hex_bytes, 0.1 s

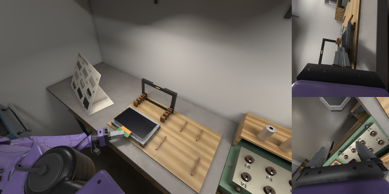R 442 459 -11, 0 100 0, -23 0 97, 94. L -130 640 409, 95 8 29, -7 100 -5, 2. Base. Camera 701, 0 67 74, 100 0 0

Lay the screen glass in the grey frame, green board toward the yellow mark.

80080080080080080000080180080980A7FF804FFF800800800
